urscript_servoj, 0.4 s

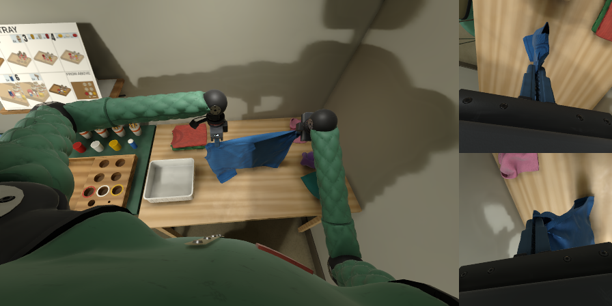R joints 12 14 -16 120 12 -94 -78, 720 -173 1057, 53 10 -84, -83 -15 -54, 3. L joints 54 50 -75 124 69 -93 -1, 567 175 1056, -9 -1 -100, 94 32 -9, 4. Torso joints 932. Base. Camera 131 18 1678, 53 13 -84, 23 -97 0
servoj([0.2020, 0.2467, -0.2714, 2.0921, 0.2162, -1.6326, -1.3583]) # right
rq_move(249) # right
servoj([0.9473, 0.8780, -1.3082, 2.1692, 1.2008, -1.6157, -0.0131]) # left
rq_move(245) # left
set_torso([0.932])
set_base([0.000, 0.000, 0.0000])

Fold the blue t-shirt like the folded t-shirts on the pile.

servoj([0.2612, 0.2147, -0.2912, 1.9384, 0.2103, -1.6210, -1.3720]) # right
rq_move(255) # right
servoj([0.9266, 0.8623, -1.3172, 2.0519, 1.1780, -1.5477, -0.1306]) # left
rq_move(255) # left
set_base([0.000, 0.000, -0.0001])
